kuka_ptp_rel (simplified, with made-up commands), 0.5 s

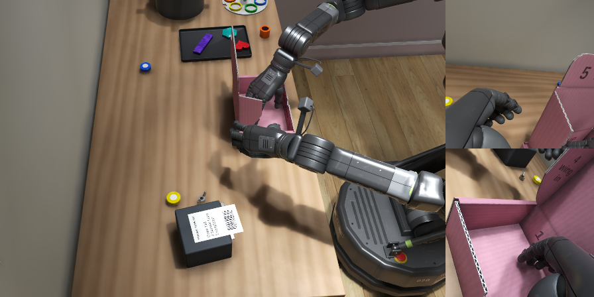R joints 64 21 -63 81 51 -63 15, 587 -28 829, -1 0 -100, 79 61 0, 80, tips 15 3 126, 21 96 126, 4 101 126, -12 101 121, -28 99 105. L joints 75 44 -71 75 109 -34 26, 644 137 956, -3 -81 -59, -100 5 -3, 82, tips 15 1 125, 21 -96 125, 4 -95 125, -13 -96 122, -27 -93 107. Torso joints 256. Base. Camera 783 905 1836, -5 -62 -78, -100 7 0

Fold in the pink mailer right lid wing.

R: PTP_REL {A1 3.16, A2 2.64, A3 4.38, A4 2.82, A5 6.92, A6 -3.25, A7 -3.12}
R: GRIP(92.0)
R: SET_thumb({thumb_x -0.6, thumb_y -8.5, thumb_z -1.3})
R: SET_index({index_x 0.0, index_y 4.2, index_z -1.9})
L: PTP_REL {A1 4.56, A2 8.24, A3 -5.94, A4 15.40, A5 -10.39, A6 -2.76, A7 3.54}
L: GRIP(91.6)
L: SET_little({little_x 0.3, little_y -2.2, little_z -0.6})
SET_torso({t1 1.2})
